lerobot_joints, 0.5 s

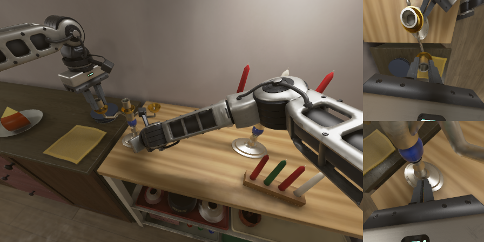R joints 83 3 -115 83 -144 42 77, 511 121 33, 56 41 -72, 60 -80 1, 5. L joints 96 37 -92 72 -86 93 -85, 545 233 191, 0 0 -100, -86 51 0, 24. Torso joints 376. Base. Head -5 43. Camera 121 -8 481, 73 -6 -68, -8 -100 0
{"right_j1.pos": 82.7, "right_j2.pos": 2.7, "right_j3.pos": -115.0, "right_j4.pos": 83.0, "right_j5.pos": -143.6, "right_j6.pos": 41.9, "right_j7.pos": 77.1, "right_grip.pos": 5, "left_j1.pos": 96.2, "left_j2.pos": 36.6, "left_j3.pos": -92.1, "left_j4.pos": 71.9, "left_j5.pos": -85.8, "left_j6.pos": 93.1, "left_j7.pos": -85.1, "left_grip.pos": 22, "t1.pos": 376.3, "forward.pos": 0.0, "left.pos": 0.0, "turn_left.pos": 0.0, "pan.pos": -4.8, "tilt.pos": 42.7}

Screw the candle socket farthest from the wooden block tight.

{"right_j1.pos": 81.7, "right_j2.pos": 2.0, "right_j3.pos": -115.7, "right_j4.pos": 81.0, "right_j5.pos": -142.5, "right_j6.pos": 40.7, "right_j7.pos": 76.2, "right_grip.pos": 7, "left_j1.pos": 96.2, "left_j2.pos": 36.6, "left_j3.pos": -92.0, "left_j4.pos": 71.6, "left_j5.pos": -85.8, "left_j6.pos": 93.2, "left_j7.pos": -86.9, "left_grip.pos": 34, "t1.pos": 375.6, "forward.pos": 0.0, "left.pos": 0.0, "turn_left.pos": 0.0, "pan.pos": -4.7, "tilt.pos": 42.7}
